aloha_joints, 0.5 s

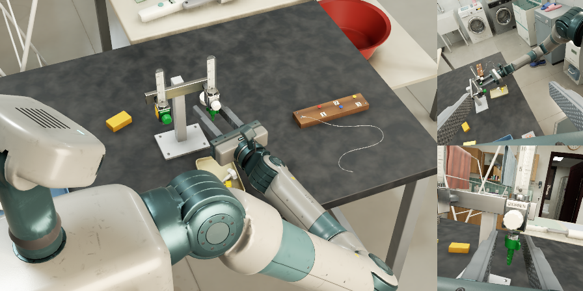R joints -17 44 7 108 -12 -1 -124, 605 -488 137, 99 12 0, 12 -99 0, 42. L joints 83 33 -33 106 -54 87 -24, 467 60 584, -21 -83 -52, -95 31 -11, 128. Torso joints 750. Camera -565 27 1329, 63 -29 -72, -43 -90 -1
[1.446, 0.583, -0.570, 1.858, -0.940, 1.523, -0.421, 1.00, -0.300, 0.760, 0.119, 1.877, -0.211, -0.009, -2.172, 0.32, 0.750]

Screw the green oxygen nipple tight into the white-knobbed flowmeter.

[1.447, 0.584, -0.570, 1.858, -0.941, 1.523, -0.420, 1.00, -0.090, 0.236, 0.110, 2.018, -0.866, -0.733, -2.132, 0.32, 0.750]
